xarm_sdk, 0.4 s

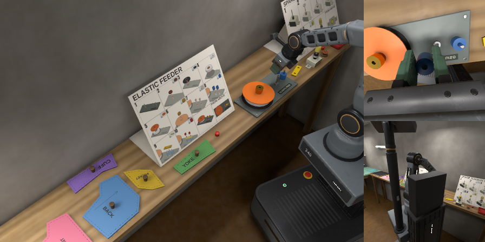R 138 -386 924, 12 -32 -94, -95 -32 -1, 27. Base. Camera 994 497 1906, -28 -60 -75, -91 42 0
arm.set_servo_cartesian([137.9, -386.1, 923.8, -179.6, -19.9, -71.6])
arm.set_gripper_position(243)
base.move(0.0, 0.0, 0.0)

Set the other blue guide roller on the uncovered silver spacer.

arm.set_servo_cartesian([117.6, -395.3, 904.6, -180.2, -19.9, -70.6])
arm.set_gripper_position(0)
base.move(-0.2, 0.0, 0.0)
